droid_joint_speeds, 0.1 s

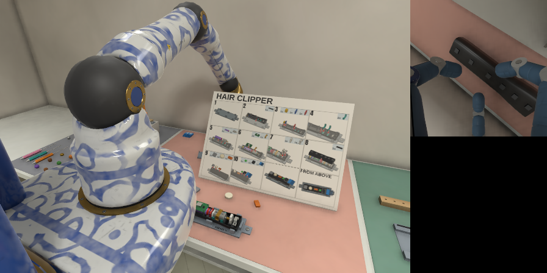R joints -7 67 -10 69 -24 48 -70, 637 -100 49, 0 -45 -89, 1 89 -45, 49, tips 0 -32 133, 28 16 134, -28 16 133. Torso joints 579. Base. Camera -179 -282 467, 81 40 -44, 43 -90 -2

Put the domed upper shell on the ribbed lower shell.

[0.11, 0.22, 0.06, -0.24, 0.04, 0.05, -0.08, 0.65, 0.000, 0.000, 0.000, 0.000, 0.000, 0.000, 0.000, 0.000, 0.000, -0.001, 0.000, 0.000, 0.00]
